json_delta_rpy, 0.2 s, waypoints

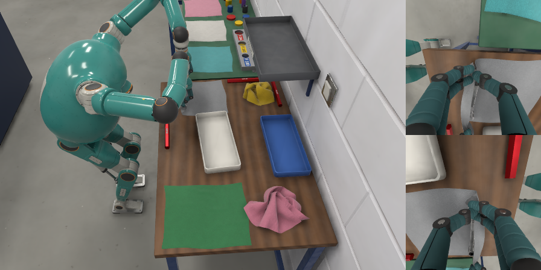R 424 -96 55, -1 0 -100, -100 -1 1, 0, tips 0 0 141, 12 -1 144, -12 1 144. L 427 106 54, 0 0 -100, 100 0 0, 0, tips 0 7 144, 12 -6 145, -12 -7 146. Base. Camera 460 -1210 1045, 3 68 -74, 100 -6 -1

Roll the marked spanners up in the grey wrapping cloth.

{"right": {"position": {"x": 10.1, "y": -0.6, "z": 1.1}, "rotation": {"roll": 0.0, "pitch": -0.1, "yaw": 0.0}, "thumb": {"thumb_x": 0.0, "thumb_y": 10.9, "thumb_z": -6.4}, "index": {"index_x": 0.0, "index_y": -8.1, "index_z": -4.5}, "middle": {"middle_x": 0.0, "middle_y": -11.1, "middle_z": -5.5}}, "left": {"position": {"x": 8.3, "y": -0.2, "z": 1.1}, "rotation": {"roll": 0.0, "pitch": -0.1, "yaw": 0.0}, "thumb": {"thumb_x": 0.0, "thumb_y": -1.0, "thumb_z": -0.2}, "index": {"index_x": 0.0, "index_y": 0.9, "index_z": 0.1}, "middle": {"middle_x": 0.0, "middle_y": 1.4, "middle_z": -0.2}}}
